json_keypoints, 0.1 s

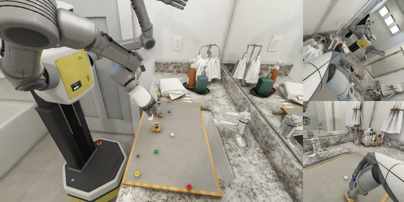R 603 -120 120, 38 28 -88, 64 -77 3, 3, tips 17 37 122, 19 65 123, 7 47 72, -10 44 64. L 609 230 551, 50 -85 -19, -77 -53 35, 104, tips 9 10 133, 25 -112 135, 7 -113 135, -11 -113 131. Base. Camera 716 -609 512, -23 80 -55, 97 26 -2
{"right": {"points": [558.4, -153.7, 225.7, 596.1, -111.4, 119.3, 610.7, -129.0, 119.9], "thumb": [17.5, 37.0, 122.1], "index": [18.5, 64.8, 123.5], "middle": [6.9, 47.3, 72.2], "ring": [-10.5, 44.5, 64.0]}, "left": {"points": [549.2, 331.2, 574.6, 561.2, 196.8, 573.2, 656.4, 262.6, 529.6], "thumb": [8.8, 9.9, 133.1], "index": [24.9, -112.5, 134.8], "middle": [6.5, -112.5, 135.3], "ring": [-11.4, -113.3, 131.3]}, "base": [0.0, 0.0, 0.000]}

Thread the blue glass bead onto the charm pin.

{"right": {"points": [559.1, -154.3, 205.1, 597.7, -113.1, 98.8, 610.5, -128.5, 99.3], "thumb": [17.3, 40.3, 121.2], "index": [18.7, 62.1, 122.2], "middle": [6.9, 47.3, 72.9], "ring": [-10.4, 44.5, 63.9]}, "left": {"points": [549.1, 331.2, 574.7, 561.0, 196.7, 573.1, 656.3, 262.6, 529.7]}}
